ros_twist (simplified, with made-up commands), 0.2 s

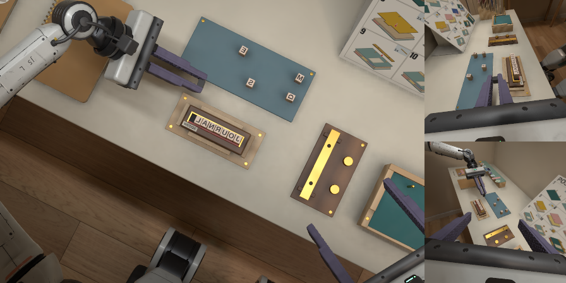R 391 -78 252, 42 69 -59, 85 -52 -1, 128. L 484 249 74, 9 -80 -59, -99 -11 0, 14. Base. Camera 306 126 1303, 8 4 -100, 46 -89 0

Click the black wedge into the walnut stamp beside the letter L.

right_twist: {linear: {x: 0.000, y: 0.000, z: 0.000}, angular: {x: 0.00, y: 0.00, z: 0.00}}
right_gripper: {position: 0.128}
left_twist: {linear: {x: -0.186, y: -0.046, z: -0.016}, angular: {x: -0.01, y: 0.02, z: -0.31}}
left_gripper: {position: 0.011}
cmd_vel: {linear: {x: 0.000, y: 0.000}, angular: {z: 0.00}}
